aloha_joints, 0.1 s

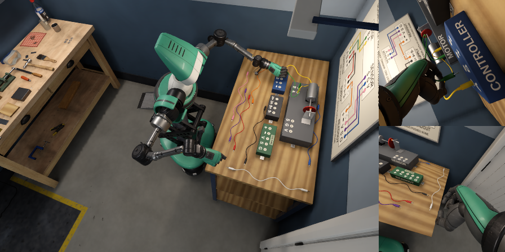R joints 126 102 -81 115 104 -82 28, 415 -394 231, 0 35 -94, 100 -9 -3, 9, tips 17 30 106, 18 64 108, 6 43 74, -10 40 66, -22 39 59. L joints 83 76 -80 102 1 -20 4, 683 388 115, 83 51 -22, -52 85 -1, 0, tips 18 -38 106, 19 -52 107, 7 -45 63, -10 -43 56, -22 -41 51. Torso joints 181. Base. Camera 558 -827 1347, -26 43 -86, 93 34 -11
[1.450, 1.324, -1.401, 1.783, 0.023, -0.351, 0.064, 0.00, 0.018, -0.038, 0.106, 0.019, -0.052, 0.107, 0.007, -0.045, 0.063, -0.010, -0.043, 0.056, -0.022, -0.041, 0.051, 2.207, 1.787, -1.413, 2.014, 1.809, -1.434, 0.495, 0.09, 0.017, 0.030, 0.106, 0.018, 0.064, 0.108, 0.006, 0.043, 0.074, -0.010, 0.040, 0.066, -0.022, 0.039, 0.059, 0.181, 0.000, 0.000, 0.000]

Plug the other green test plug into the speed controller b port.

[1.314, 1.313, -1.290, 1.775, -0.225, -0.345, 0.284, 0.00, 0.019, -0.044, 0.103, 0.020, -0.048, 0.106, 0.007, -0.045, 0.063, -0.011, -0.043, 0.056, -0.021, -0.041, 0.051, 2.208, 1.788, -1.413, 2.014, 1.809, -1.433, 0.495, 0.09, 0.017, 0.029, 0.106, 0.017, 0.064, 0.108, 0.006, 0.043, 0.074, -0.010, 0.040, 0.066, -0.021, 0.039, 0.059, 0.181, 0.000, 0.000, 0.000]
